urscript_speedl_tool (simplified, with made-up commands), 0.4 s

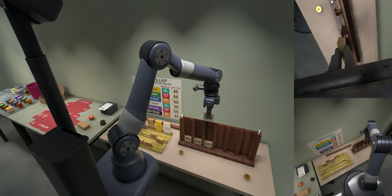R 285 503 700, 0 100 0, 48 0 88, 10. Base. Camera 764, -5 46 89, 99 11 0

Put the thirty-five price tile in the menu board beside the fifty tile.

speedl(in_tool([-0.152, 0.025, 0.022, 0.01, -0.01, 0.00]), a=5)
rq_move(254)
set_base([0.000, 0.000, 0.000])
